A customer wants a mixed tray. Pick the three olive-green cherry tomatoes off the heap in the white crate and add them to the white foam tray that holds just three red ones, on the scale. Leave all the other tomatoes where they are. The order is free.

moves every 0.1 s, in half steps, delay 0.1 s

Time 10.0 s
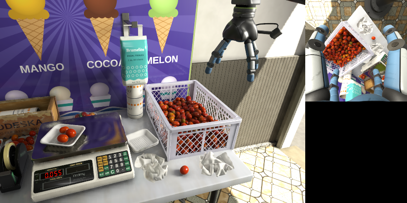C529 R566556404500600500404500473150t500414647i586500647m500586647r414500647e617519332

hold
R500498500t500506500i494500500m500494500r506500500
R502494498t500512500i489500500m500489500r511500500
Rt500511500i489500500m500489500r511500500
Rt500509499i490500499m500490499r510500499
R500498500t500506500i489500500m500489500r511500500
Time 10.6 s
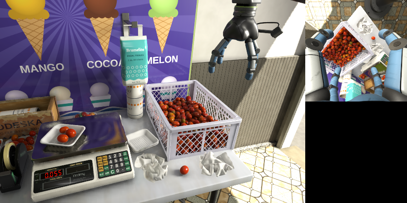C529 R566555403500600500404500473132t500426647i574500647m500574647r426500647e616518332

Rt500505500i489500500m500489500r511500500
Rt500505500i488500500m500488500r512500500
Rt500507500i489500500m500489500r511500500
Rt500508500i489500500m500489500r511500500
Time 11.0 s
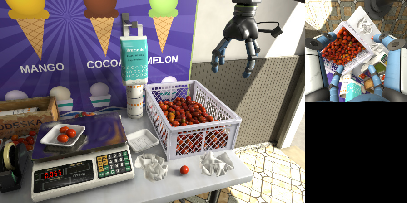C529 R566555403500600500404500473111t500434647i560500647m500560647r440500647e616518332

Rt500508500i488500500m500488500r512500500
Rt500508500i488500500m500488500r512500500
Rt500509500i488500500m500488500r512500500
Rt500509500i488500500m500488500r512500500
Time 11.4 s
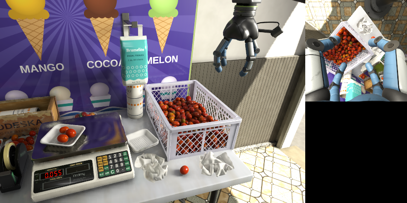C529 R566555403500600500404500473087t500444647i547500647m500547647r453500647e616518332

R500498500t500511500i488500500m500488500r512500500
R502492500502496500500t500512500i487500500m500487500r513500500
R504486498504494502500t500512500i494500500m500494500r506500500
R505482495506492501500t500513500i494500500m500494500r506500500
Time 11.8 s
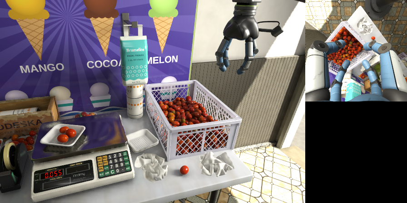C529 R566554403500600501404500472059t500458647i532500647m500532647r468500647e616518331

R507478495506490501500t500512500
R509472495508488501500t500505498i490500497m500490497r510500497e503488477
R509466493510486501500t500501500i498500500m500498500r502500500e503486473
R509462491512484499500t500503499i497500499m500497499r503500499e503484470
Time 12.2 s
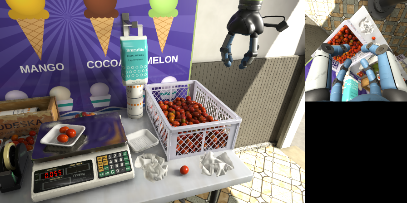C529 R568550403499600505406501466040t500469646i525500646m500525646r475500646e617517329

R509458489512482499500t500511497i489500495m500489495r511500495e503484470
R511454487514480498500t500502500i502500500m500502500r498500500e502482466
R510452485516478496500i505500502m500505502r495500502e502482462
R510450483517474494500t500496502e501482458
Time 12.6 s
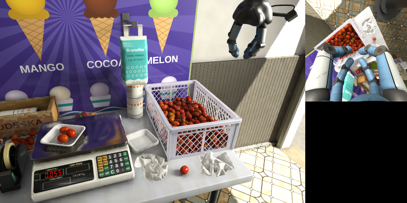C529 R569542401499599513411505455031t500475645i522500644m500522644r478500644e618514323

R508448481517472492500e497480456
R505446477517470490500e495480454
R501444476517468488500e491480453
R499446474518466486500e488478451
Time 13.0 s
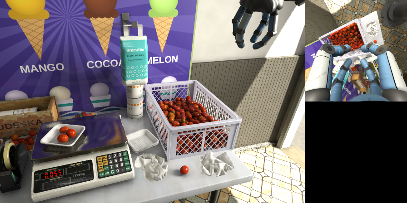C529 R571532397500597524421515441039t500472646i527500647m500527647r473500647e618510315

R495446474518466484500e484478449
R491450473518464480500e480478450
R485452474515462476500e474480451
R481458474515460472500e468480453
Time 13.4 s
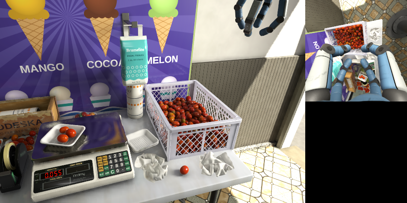C529 R570522393504593536438530427040t500472646i527500647m500527647r473500647e615507306

R477462474512460468500e464480454
R473468477512458466500e461482456
R467476480508456463500e457484461
R464484484506456461500e454484465
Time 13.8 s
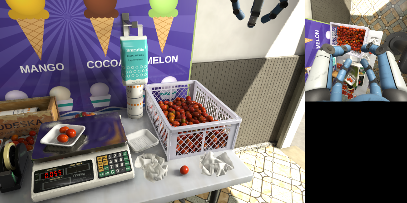C529 R566515389512588545467546418040t500472646i527500647m500527647r473500647e609503297

R458492489503456457500e448486472
R457500493499456458500e447488476
R454510499495454454500e446490482
R454520503491454455500e444492488
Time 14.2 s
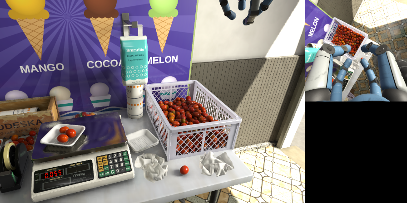C529 R558514387521584551504551414040t500472646i527500647m500527647r473500647e600500292

R453530509489452453500e443494497
R455538515485452453500e444496502
R458548521481452454500e445498510
R463556526477454454500e448500518
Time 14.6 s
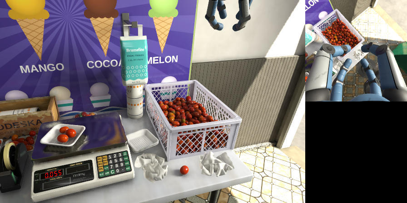C529 R550519389530580552543537418040t500472646i527500647m500527647r473500647e589499291

R467566528473454457500e453502526
R471572531469452459500
R476578533467452462500
R480582535466452464500
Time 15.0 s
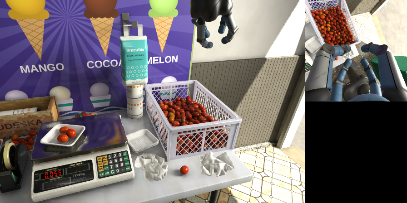C529 R545531394537580547572507431040t500472646i527500647m500527647r473500647e580499295

R486588536462452466500e471508546
R492590535460452470500e480510551
R498596534457450473500e489512558
R500608538453446473500e491514563
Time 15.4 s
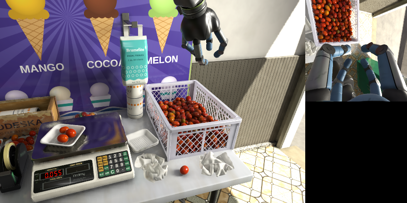C529 R542546400541582541587479455040t500472646i527500647m500527647r473500647e574500301

R506602532456450481500e497514561
R507590525460454486500e504514554
R508586521461456490500e510514551
R510582519461456494500e514516551
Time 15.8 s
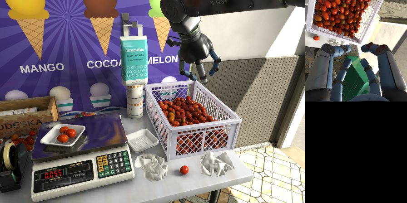C529 R543564405540587530591460493040t500472646i527500647m500527647r473500647e573503313

R512576515464456498500e520516548
R514572513466456500500e525516545
R513566511468458504500e529516543
R513560509470460505500e531518541
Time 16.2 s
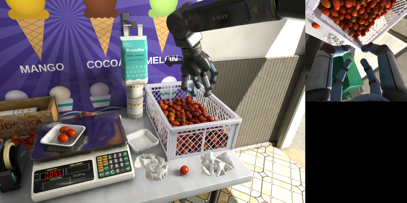C529 R545579407535592520588461528040t500472646i527500647m500527647r473500647e577506322

R511552507473462509500e535516538
R511546505475464509500e536516534
R511542505477466511500e538516530
R511536505479466512500e537516526
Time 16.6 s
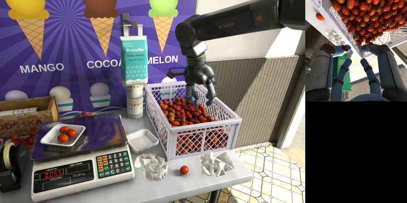C529 R547588408526596511580472554040t500472646i527500647m500527647r473500647e583509329

R511530505484468514500e539514522
R508524503485470514500e541514519
R508520503487474514500e538514516
R506516503489476513500e536512514
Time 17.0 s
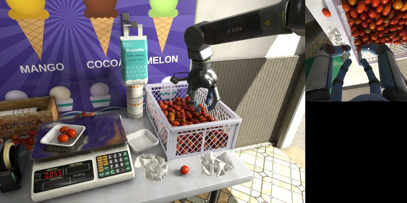C529 R548594409517598505569485571040t500472646i527500647m500527647r473500647e590512333

R506512503491478513500e533512510
R506510501493478513500e533510508
R506508501495480513500e531510504
R506504501497484510500e527508505
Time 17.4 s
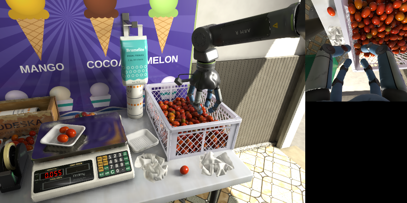C529 R549596409508600501558494581040t500472646i527500647m500527647r473500647e596514336

R504502504497486510500
R504502504499488508500
R504502502499490506500
R502500500498494504500
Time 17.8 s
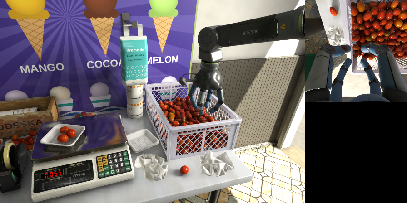C529 R550597410502600500551499586040t500472646i527500647m500527647r473500647e600516336

R502500500498496504500
R500500502500498502500
hold
R500500500
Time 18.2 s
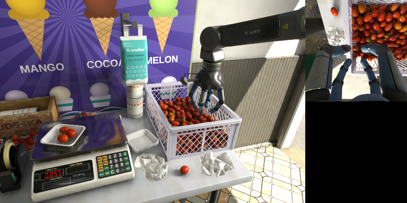C529 R550597410500600500549500587040t500472646i527500647m500527647r473500647e602516336

hold
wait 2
R498508516500494500500
R496520533500486500500
R495542547500476500500
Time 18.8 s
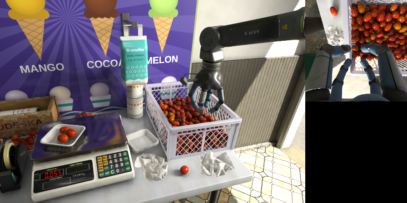C529 R550597411500600500547500588040t500472646i527500647m500527647r473500647e602516337

R494560551500468500500
R496578549500464500500
R495586543500464500500
R496582533500466500500
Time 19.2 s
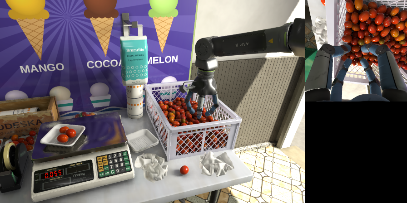C529 R549609420500600500529500596040t500472646i527500647m500527647r473500647e602525347

R497572525500472500500
R498556516502478500500
R499540510502484500500
R499522506
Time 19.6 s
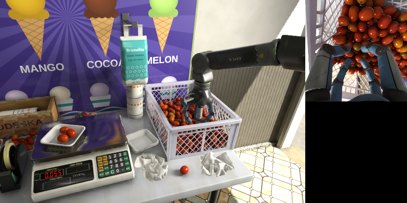C529 R549621424500600500512500599040t500472646i527500647m500527647r473500647e602534354

hold
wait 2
Rt500503500i497500500m500497500r503500500
R502504500t500503499i495500498m500495498r505500498
R502508500t500512495i482500492m500482492r518500492
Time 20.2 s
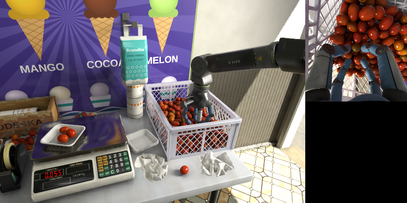C529 R549623425500600500509500600039t500473646i527500647m500527647r473500647e602535355

R502512500t500501500i499500500m500499500r501500500
R500512500t500507497i490500496m500490496r510500496
R500514500t500496503i507500504m500507504r493500504
R500514502t500502500i496500499m500496499r504500499
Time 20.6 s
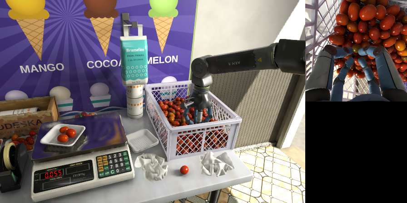C529 R549625425500600500510500600023t500479644i518500644m500518644r482500644e602536355

R500514502t500508496i488500494m500488494r512500494
R500512502t500498501i505500502m500505502r495500502
R500512500
R500512500
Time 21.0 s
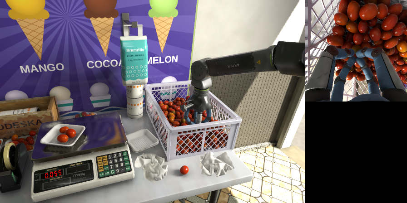C529 R549627425500600500510500600012t500484643i512500642m500512642r488500642e602537356

R500512500
R500512500
R500512500
R500512500
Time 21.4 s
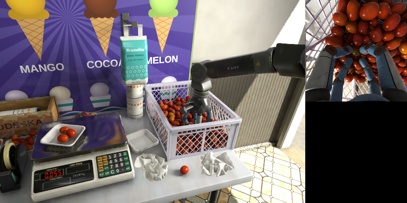C529 R549630425500600500510500600030t500477646i523500646m500523646r477500646e602538357

R500512500
R500512500
R500512500
R500512500
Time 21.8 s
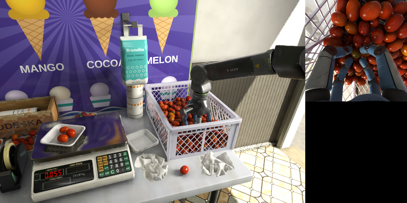C529 R549632425500600500510500600030t500477646i523500646m500523646r477500646e602538357

R502510500
R502508500
hold
hold
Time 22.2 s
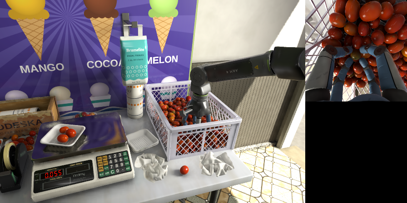C529 R549633425500600500510500600030t500477646i523500646m500523646r478500646e602539358

Rt500499501r498500501
hold
hold
Rr497499501
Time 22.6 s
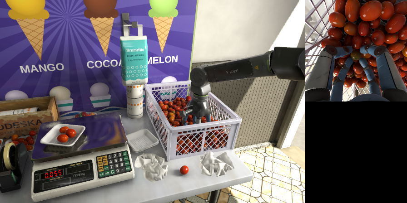C529 R549633425500600500510500600031t500476647i523500646m500523646r478500646e602539358

Rt500503500i498500500m500497500r501500501
Rt500506499i495500500m500495500r504500500
Rr505500500
Rt500506500i495499500m500499500r503500500
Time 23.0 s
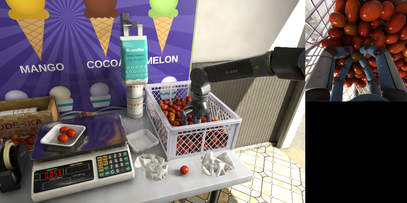C529 R549633425500600500510500600027t500479647i522500647m500521647r479500647e602539358

Rt500501500i499500499m500498499
Rt500503498i494500497m500493497r506500497
Rt500504497i492500496m500490496r509500496
hold
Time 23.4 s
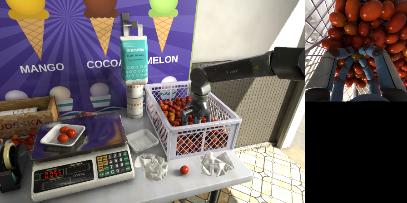C529 R549633425500600500510500600023t500482647i519500646m500520647r480500647e602539358

hold
R500484500t500502499i496500498m500495498r505500498
R498468500
R492438499t500503499
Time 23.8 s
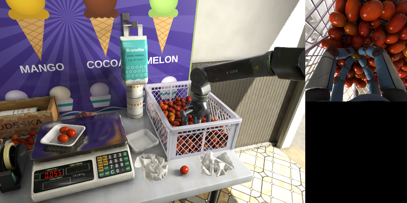C529 R549633425500600500510500600021t500482646i519500646m500519646r481500646e602539358

R481416494500498502500
R458398487502496504500
R439396479505492505500
R420400473507492507500
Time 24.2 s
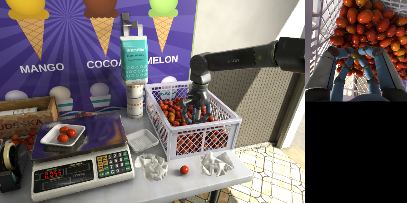C529 R546619424499600501509499600021t500481646i519500646m500519646r481500647e601534354

R412408468507490507500
R399422465507490509500
R391436462505490509500e454478489
R385452461507492509500
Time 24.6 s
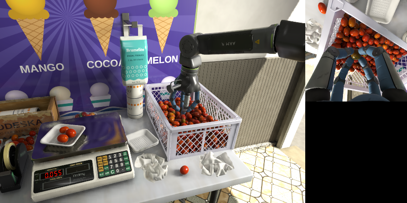C529 R530602419494600505503495600021t500481646i519500646m500519646r481500647e596528350

R379464460507492507500
R376476458507490507500
R376482458507490509500
R376488456507490509500
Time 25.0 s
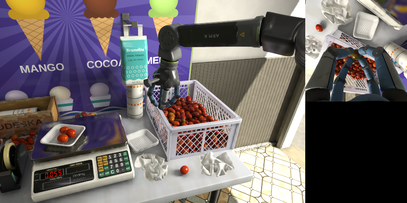C529 R508595412489599509497491600021t500481646i519500646m500519646r481500647e586526350

R376490458507492509500
R374492458507490509500
R374492458507490509500m499496498
R374490456507490509500
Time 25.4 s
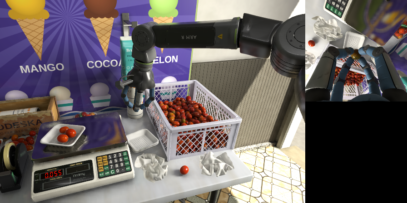C529 R485592405483598512492486599021t500481646i519500646m500519646r481500647e575528351

R376490456507492509500
R376490458507492509500
R376492458507490509500
R376492458507490509500
